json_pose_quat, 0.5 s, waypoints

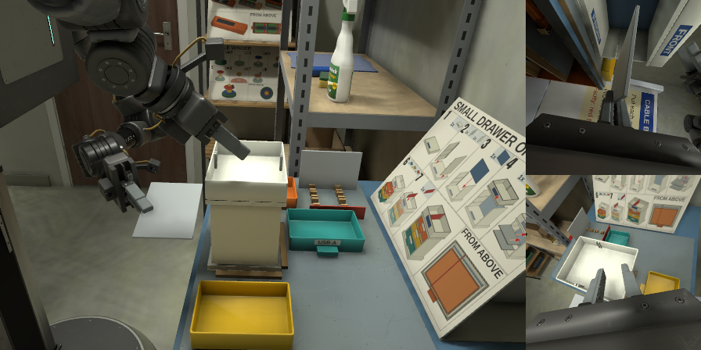R 510 -185 1096, 63 34 -69, 48 -88 0, 29. L 343 -125 938, 63 -76 -15, 0 -20 98, 3. Base. Camera 534 -731 1332, 3 89 -46, 100 -2 4
{"right": {"position": [0.510, -0.185, 1.096], "rotation": [0.096, -0.891, -0.228, -0.379], "gripper": 0.029}, "left": {"position": [0.343, -0.125, 0.938], "rotation": [0.595, 0.730, 0.212, 0.261], "gripper": 0.003}, "base": [0.000, 0.000, 0.000]}

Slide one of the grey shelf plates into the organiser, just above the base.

{"right": {"position": [0.510, -0.184, 1.096]}, "left": {"position": [0.352, -0.125, 0.938], "rotation": [0.596, 0.730, 0.212, 0.260], "gripper": 0.000}}
